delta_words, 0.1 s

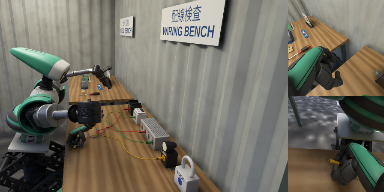R -353 629 964, -1 90 -43, -100 1 3, 0, tips 18 35 105, 19 56 107, 6 43 70, -10 40 63, -21 39 56. L -253 452 1601, 43 90 -1, -2 0 -100, 15, tips 17 -26 107, 17 -68 108, 6 -44 74, -10 -40 66, -21 -39 59. Base. Camera 625, 2 30 95, 100 -5 0

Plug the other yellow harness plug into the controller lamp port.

R right 4 up 20 away 3 ccw 6t501510496i502491495m500500498r500500497l500501498 L right 0 open 1t500500500i500500500m500500500r500501500l500500500 B500500500
